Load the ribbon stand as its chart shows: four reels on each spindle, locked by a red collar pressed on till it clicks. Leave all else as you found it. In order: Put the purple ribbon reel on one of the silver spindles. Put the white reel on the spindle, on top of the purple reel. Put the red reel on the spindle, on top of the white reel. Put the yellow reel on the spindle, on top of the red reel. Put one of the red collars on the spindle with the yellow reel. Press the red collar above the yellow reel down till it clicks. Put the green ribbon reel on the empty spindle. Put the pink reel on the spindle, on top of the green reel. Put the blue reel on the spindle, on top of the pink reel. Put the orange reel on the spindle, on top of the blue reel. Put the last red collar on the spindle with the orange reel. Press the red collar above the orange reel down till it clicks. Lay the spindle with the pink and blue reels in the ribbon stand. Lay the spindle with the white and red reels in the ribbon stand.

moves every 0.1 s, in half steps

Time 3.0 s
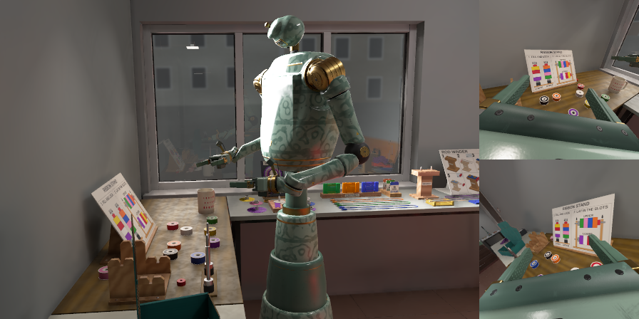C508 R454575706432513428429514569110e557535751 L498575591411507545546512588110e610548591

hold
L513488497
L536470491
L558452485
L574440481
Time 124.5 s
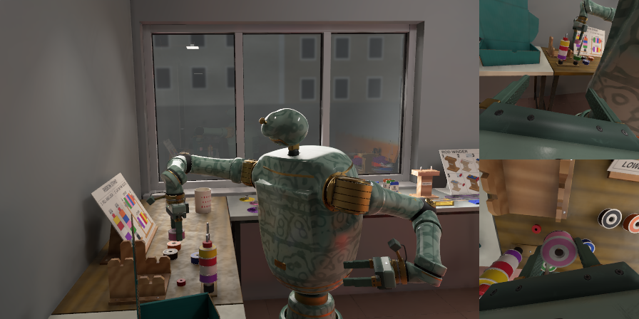C508 R442619567500600500460500592059e440562642 L573623499405515527528503596110e651593551

B469464500
B467463500
B466462500
B466461500
B466460500
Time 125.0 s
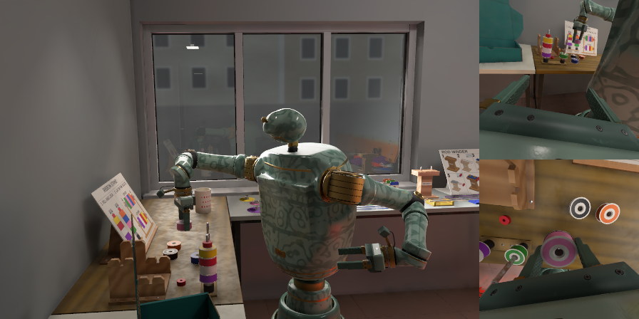C508 R445619593500600500460500592059e443562668 L576623525405515527528503596110e654593577

B466461500
B467462500
B468463500
B469465500
B471467500
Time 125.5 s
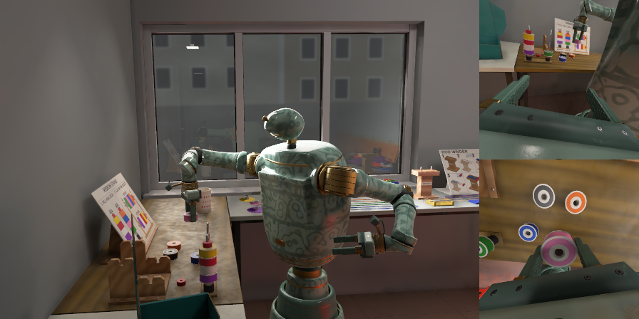C508 R447619620500600500460500592059e446562694 L579623552405515527528503596110e657593603

B473470500
B476472501
B479475500
B481479500
B484483500
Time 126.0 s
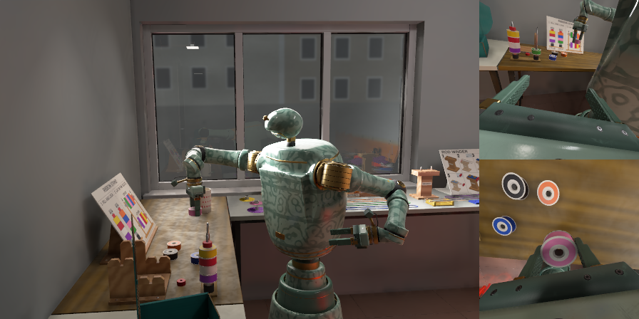C508 R450619640500600500460500592059e448562713 L581623572405515527528503596110e659593622

B488486500
B492490500
B495494500
hold
hold
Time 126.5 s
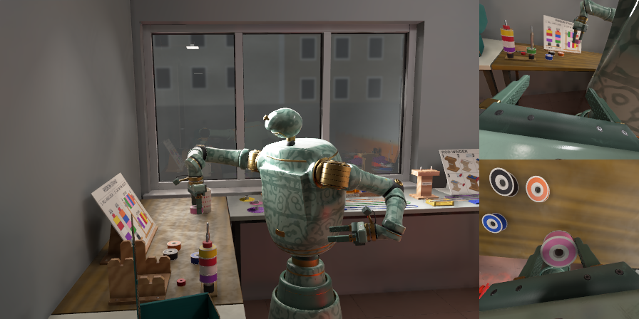C508 R450619647500600500460500592059e448562719 L582623579405515527528503596110e660593628

hold
hold
hold
hold
R502516480500488500500
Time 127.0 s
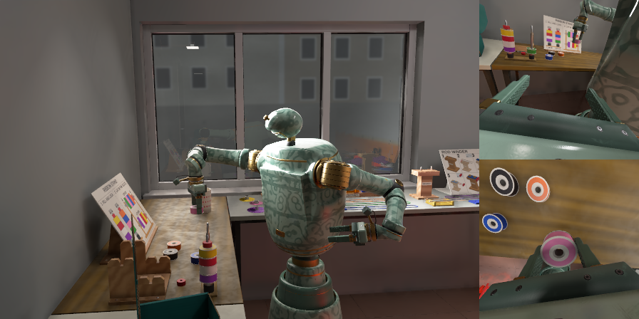C508 R450619647500600500460500592059e448562719 L582623579405515527528503596110e660593628

R503532459500476500500
R504544447500468500500
R505550443498466499500
R505554443498464501500
R504558443498464501500
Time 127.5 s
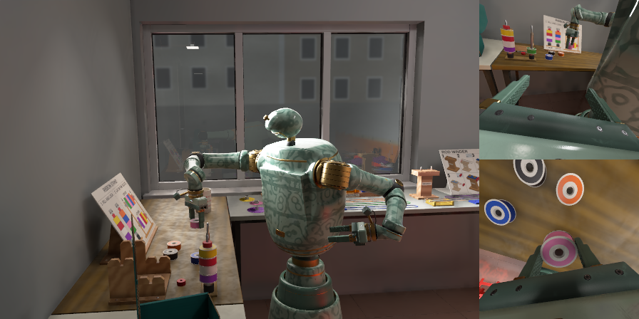C508 R452632633500600500434500575059e445570705 L582623579405515527528503596110e660593628

R504562443498464501500
R504568441498466499500
R504566449500470500500
R503564461499476502500
R502554478498486501500
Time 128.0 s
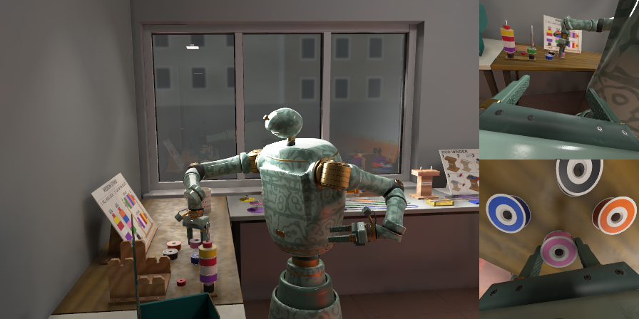C508 R452649620500600501416500555059e445582691 L582623579405515527528503596110e660593628

R500544492498494501500
R501524498
hold
R500500500
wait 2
R503500503500500500522
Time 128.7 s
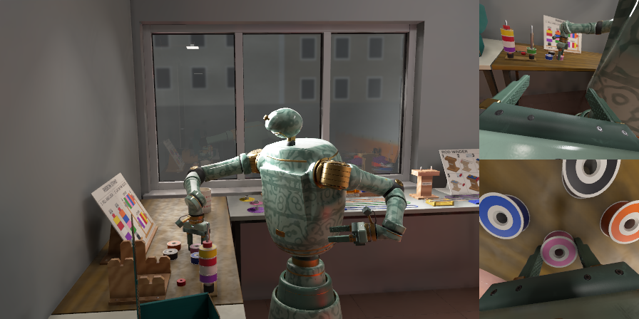C508 R452654619499600500416500554059e446586690 L582623579405515527528503596110e660593628

R507496504
R505476504
R502456501496500501500
R500456500487500509500
R501468502477500514500
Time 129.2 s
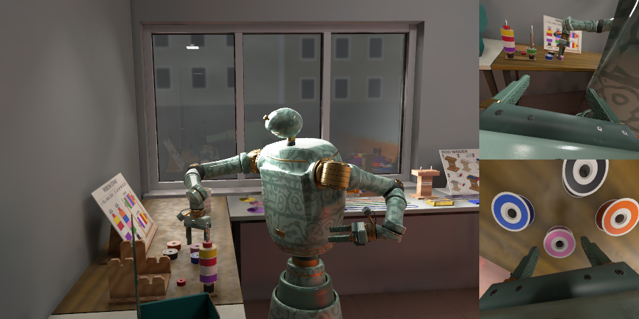C508 R453647620497600496416500554081e445583693 L582623579405515527528503596110e660593628

R501478502472500517500
R501488502470500519500
R502494501470500519500
R502494501470500519500
R501494502472500517500
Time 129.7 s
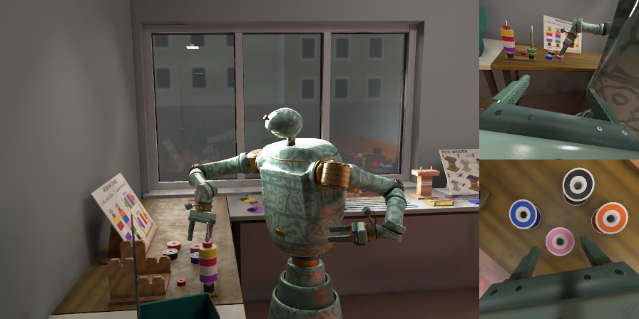C508 R453644620480593470416500554081e447586706 L582623579405515527528503596110e660593628

R501494502470500519500
R501494502470500519500
R501494502470500519500
R501494502470500519500
R501492504470500519500
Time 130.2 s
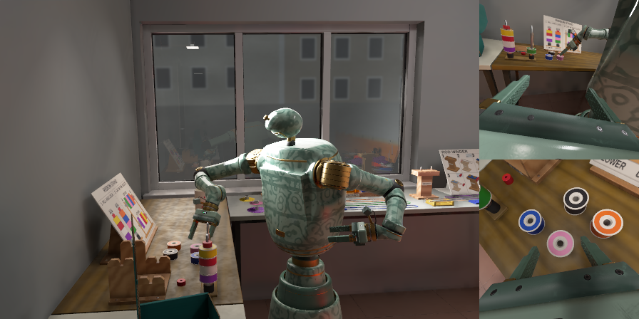C508 R454642621466577447416500554081e451592718 L582623579405515527528503596110e660593628

R501492504470500519500
R503492503472500517500
R502494501484500512500
hold
R500498500
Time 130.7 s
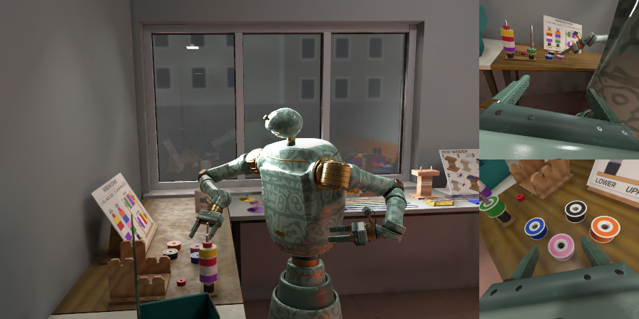C508 R454641622457562434416500554081e455596725 L582623579405515527528503596110e660593628

hold
hold
R500500500
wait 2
R494516492
R488530484
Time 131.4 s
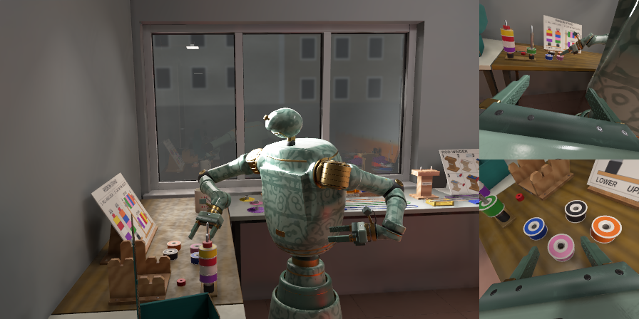C508 R453643621457562434416500554081e455596725 L582623579405515527528503596110e660593628

R486538482e497512482
R490534485
R493530490
R496528493
R497516495
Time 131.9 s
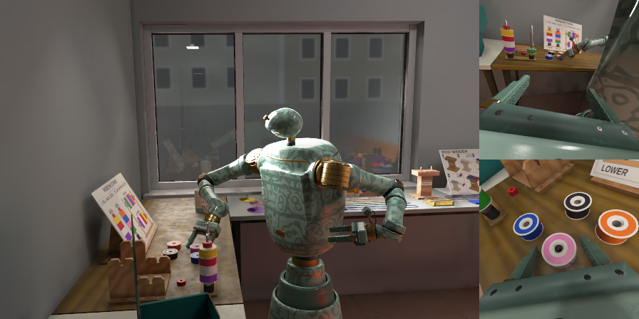C508 R451651617457562434416500554081e455600721 L582623579405515527528503596110e660593628

R500506500
hold
R502500501498500499474
R500498500
hold
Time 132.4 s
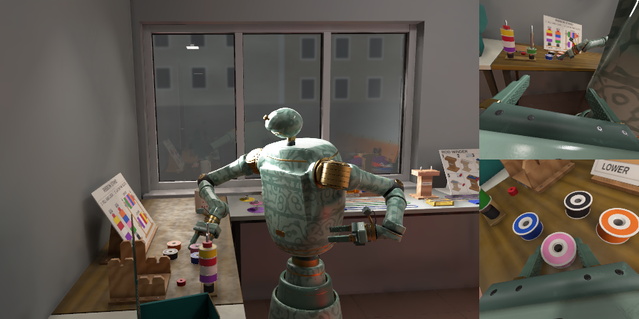C508 R451652617458562434416500554059e455601721 L582623579405515527528503596110e660593628

hold
hold
R500500500500500500496
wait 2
R501472496502498501500
R501442490502496501500
R502420471500492500500
R503412453500488500500
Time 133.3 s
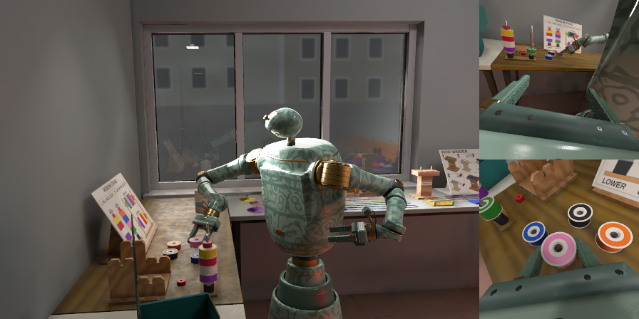C508 R451644616459562433415500553059e453596719 L582623579405515527528503596110e660593628

R505410439500484500500
R504410433500482500500
R505412431498480499500
R505414431498480499500
R505416429500480500500
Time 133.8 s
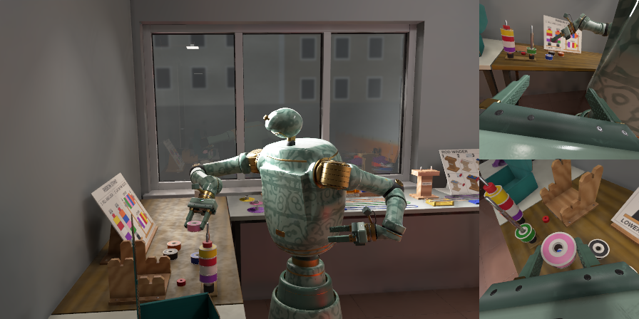C508 R452618597471562427407500537059e446584706 L582623579405515527528503596110e660593628

R506420427500478500500
R506426427500480500500
R505432431498480499500
R505446445498484501500
R503460461498490501500
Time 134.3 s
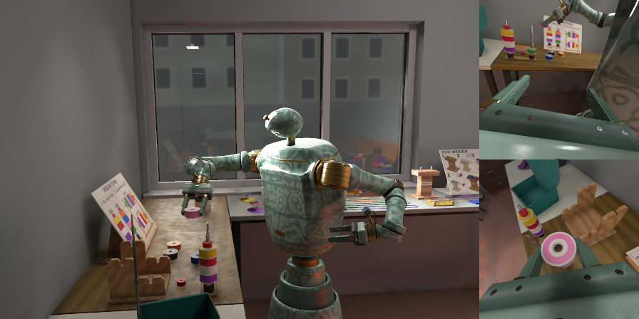C508 R454600579485562423402500520059e445573691 L582623579405515527528503596110e660593628

R502478480500496500500
R502492494500498500500
hold
hold
hold
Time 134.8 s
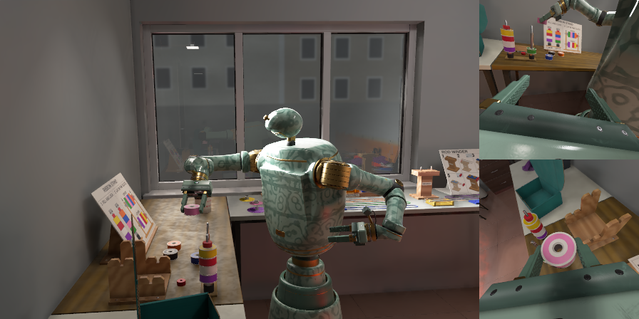C508 R454597576486562422402500518059e445572688 L582623579405515527528503596110e660593628

hold
R517502484
R537502465
R549504451
R549502451
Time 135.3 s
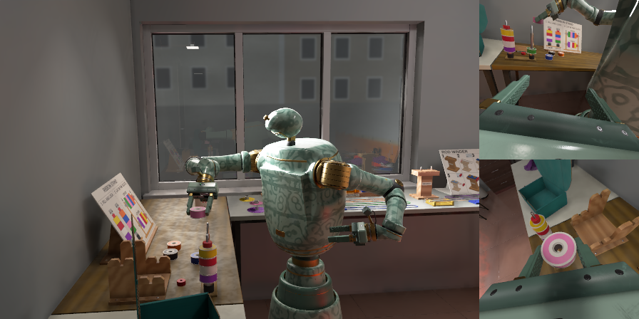C508 R461598569486562423402500518059e446572681 L582623579405515527528503596110e660593628

R548502455
R542504460
R528512473
R516524488
R505538497
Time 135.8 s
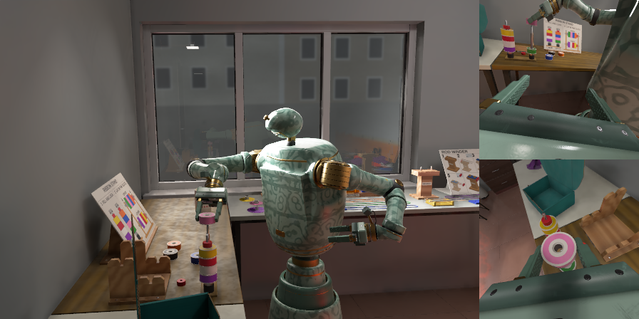C508 R469602561486562423402500518059e449573670 L582623579405515527528503596110e660593628

R502550501
R500564500
R500574500
R499580502
R501578502
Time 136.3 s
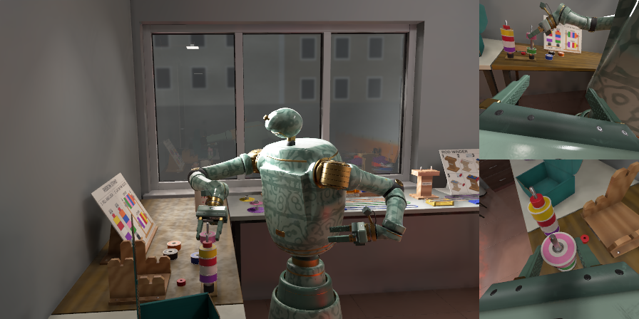C508 R469621561486562423402500518059e450584670 L582623579405515527528503596110e660593628

R502568501
R502554501
R499540502
R499528502
R500514500
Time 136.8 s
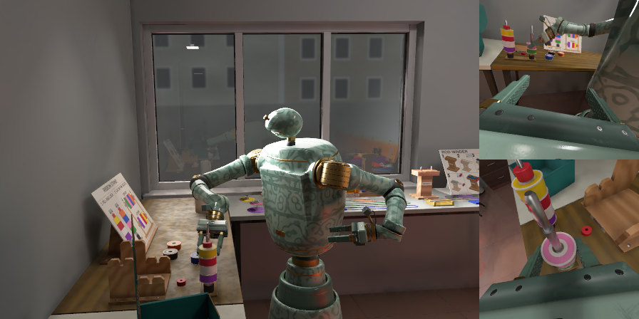C508 R469633561486562422402500518059e452593671 L582623579405515527528503596110e660593628

R502504501
hold
hold
hold
R500502500500500500520
hold
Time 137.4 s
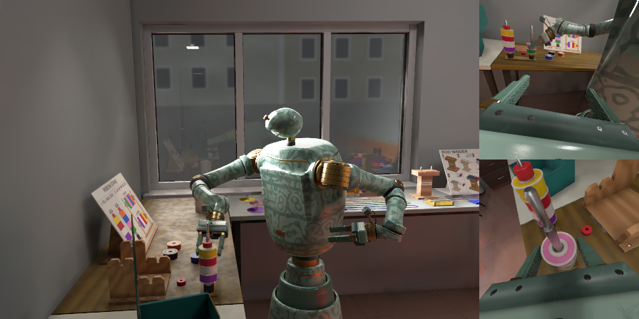C508 R469633561486562422402500518079e452593671 L582623579405515527528503596110e660593628

hold
hold
R501490511
R506478531
R508472554
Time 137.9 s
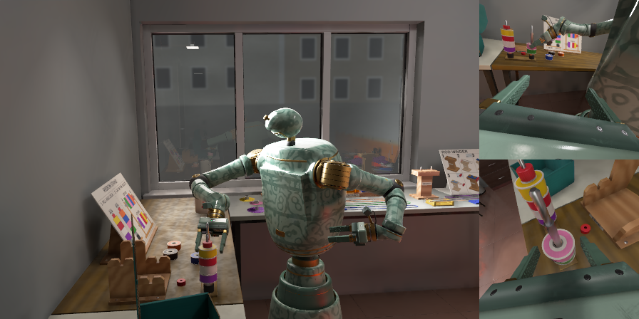C508 R470631564486562422402500518079e451593673 L582623579405515527528503596110e660593628

R509474573500500500503
R501488579500504500500
R489506578500510500500
R474522570500518500500
R459532557498526501500
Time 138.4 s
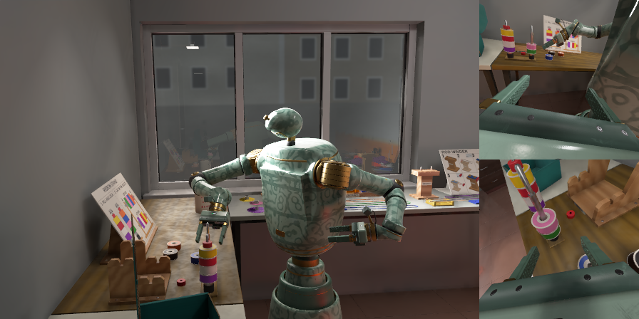C508 R467631585479561424404500527082e448593690 L582623579405515527528503596110e660593628

R452540553498528501500
R457542557498522501500
R468536553498514501500
R477528544500510500500
R485518525500506500500
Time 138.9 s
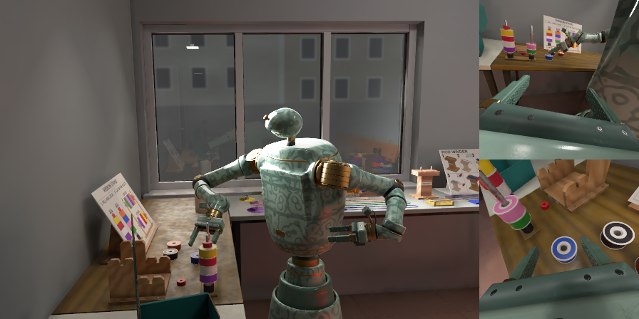C508 R458640597466560427409500542082e451599704 L582623579405515527528503596110e660593628

R493508510
R499502504500502500500
hold
hold
hold
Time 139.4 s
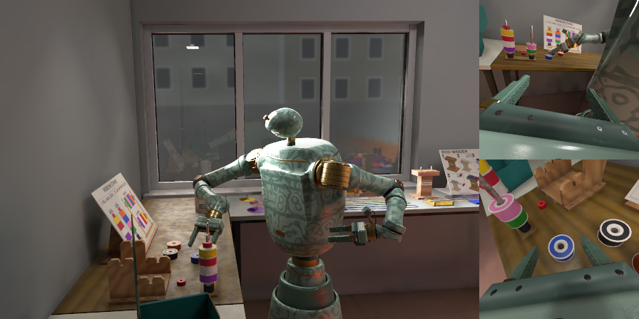C508 R457641598466559427410500543082e451600705 L582623579405515527528503596110e660593628

R496516491
R492530483
R491536481
R492534485
R494532490
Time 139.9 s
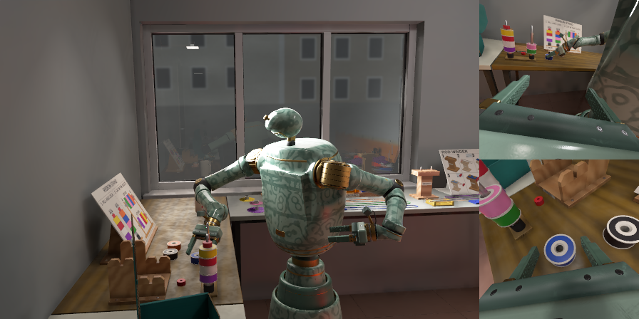C508 R455649594466559427410500543082e452603702 L582623579405515527528503596110e660593628

R498526493
R499514496
hold
R500500500
R500500500500500500473
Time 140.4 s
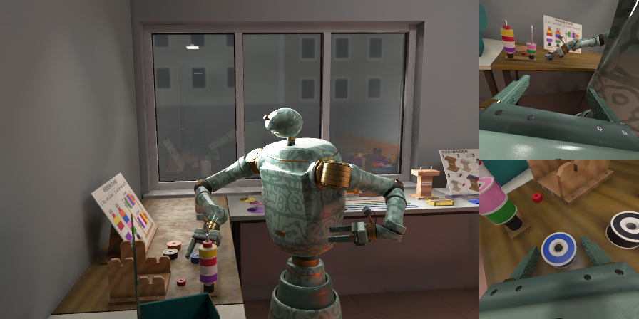C508 R455652594466559427410500543081e453605701 L582623579405515527528503596110e660593628

hold
hold
hold
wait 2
R502474499
R507446496500498500500
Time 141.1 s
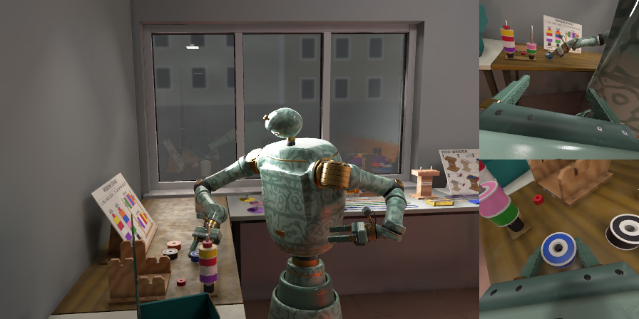C508 R455648593466559427409500543059e452604701 L582623579405515527528503596110e660593628

R518424488500494500500
R529414479500492500500
R537410471500490500500
R542412468500488500500
R547414467500486500500
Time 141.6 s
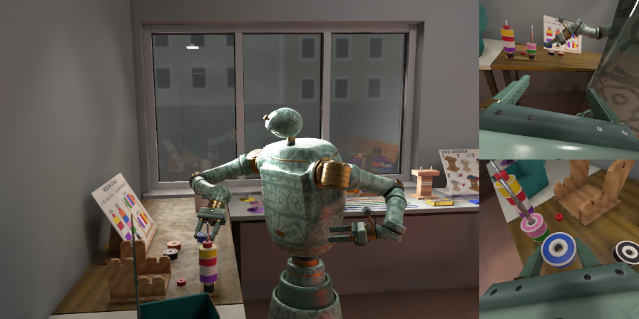C508 R464626587472559424406500535059e448594694 L582623579405515527528503596110e660593628

R549414466500486500500
R550414464500486500500
R550418464500486500500
R550424464500486500500
R547430467500486500500
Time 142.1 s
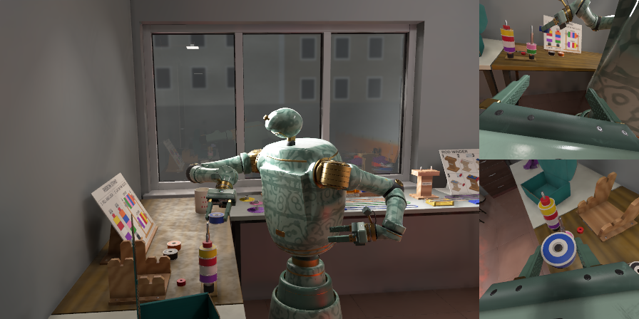C508 R476606578481559422403500523059e446581681 L582623579405515527528503596110e660593628

R537446473500490500500
R526462482500492500500
R513480491
R505492497
hold
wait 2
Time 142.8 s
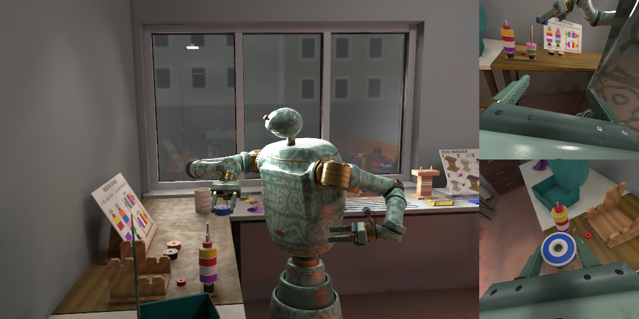C508 R482598574486560421402500517059e447574675 L582623579405515527528503596110e660593628

R482500483
R466502466
R455504454
R453504452
R460504458
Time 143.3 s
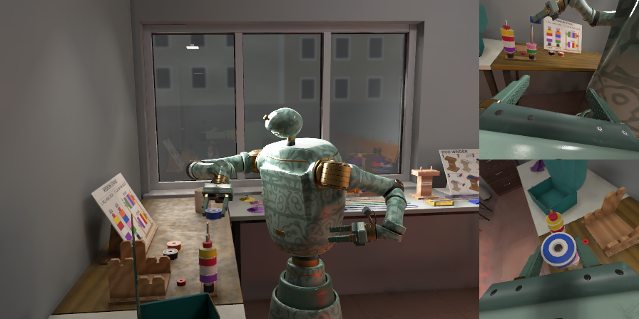C508 R473598565486560421402500517059e448575672 L582623579405515527528503596110e660593628

R469508469
R482516483
R493526494
R500544500
R500558500
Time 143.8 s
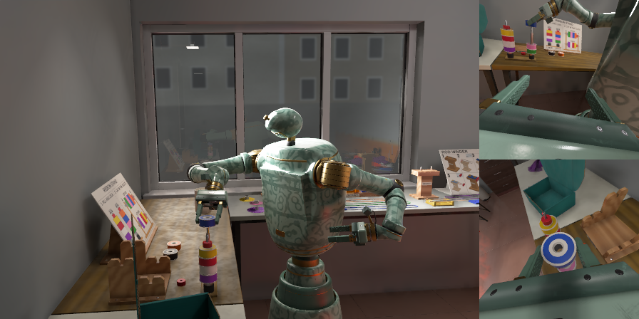C508 R469603561486560421402500517059e449579670 L582623579405515527528503596110e660593628

R500570500
R499572502
R501566502
R502554501
R502540501
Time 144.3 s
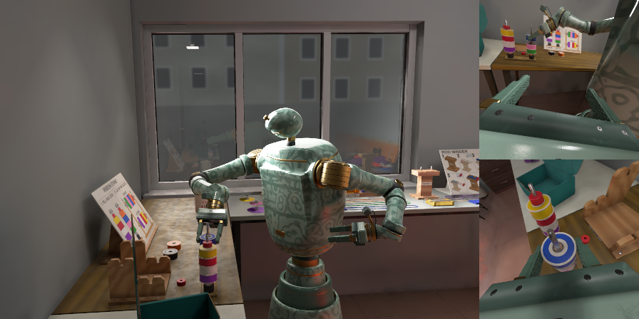C508 R469621561486560421402500518059e451590671 L582623579405515527528503596110e660593628

R500526500
R500514500
hold
hold
hold
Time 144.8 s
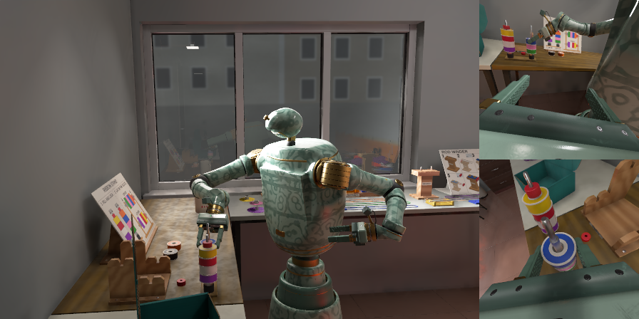C508 R469626561486559421402500518059e452593671 L582623579405515527528503596110e660593628

R500502500500500500520
hold
hold
hold
R503490513
R505478533
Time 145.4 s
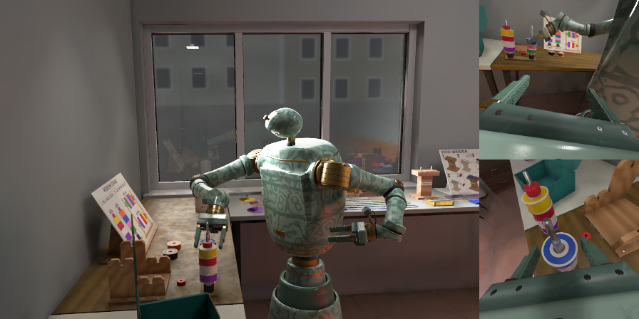C508 R469626561486559421402500518079e451593672 L582623579405515527528503596110e660593628

R508478554501502498503
R507496571500504500500
R494514581500510500500
R470522585500516500500
R449522585501520498500
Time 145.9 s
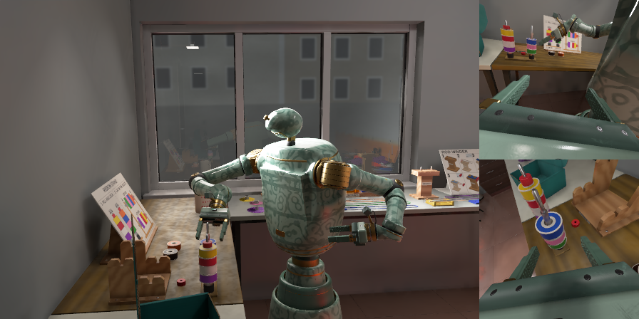C508 R468625580480559422403500524082e448594688 L582623579405515527528503596110e660593628

R441522585500522500500
R437524584502526501500
R436526582502528501500
R432526581500528500500
R432526581500528500500
